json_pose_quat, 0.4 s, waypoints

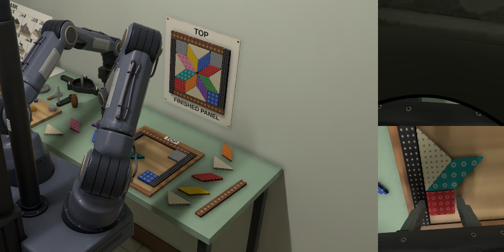R 338 52 28, 0 0 -100, 0 -100 0, 54. L 632 353 18, 0 0 -100, 3 -100 0, 48. Camera -583 -902 991, 69 49 -54, 61 -79 5
{"right": {"position": [0.338, 0.052, 0.028], "rotation": [0.000, 1.000, -0.002, -0.001], "gripper": 0.054}, "left": {"position": [0.632, 0.353, 0.018], "rotation": [0.002, -1.000, -0.016, 0.000], "gripper": 0.048}}

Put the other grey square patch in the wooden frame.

{"right": {"position": [0.340, 0.040, 0.047], "rotation": [0.001, 1.000, -0.019, -0.001], "gripper": 0.046}, "left": {"position": [0.626, 0.340, 0.039], "gripper": 0.043}}
